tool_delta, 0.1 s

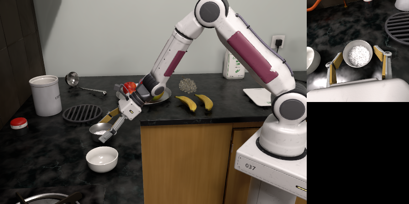R -205 551 947, -74 65 -16, -21 0 98, 112. Camera 582, 0 41 91, 100 0 0

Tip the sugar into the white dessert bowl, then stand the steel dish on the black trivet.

R499500505500500500501
